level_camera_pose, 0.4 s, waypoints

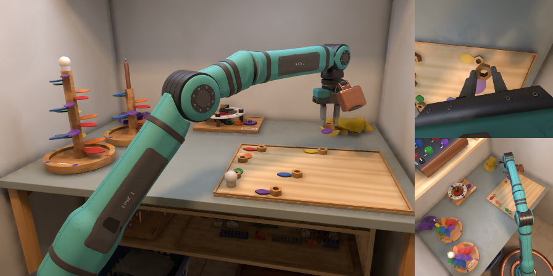R 411 335 1139, 1 100 0, 100 -1 5, 32. Base. Camera 456, -1 31 95, 100 4 0
R603584535501600500600499505032 B500500500

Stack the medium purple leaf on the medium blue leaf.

R567566548501600500598499519030
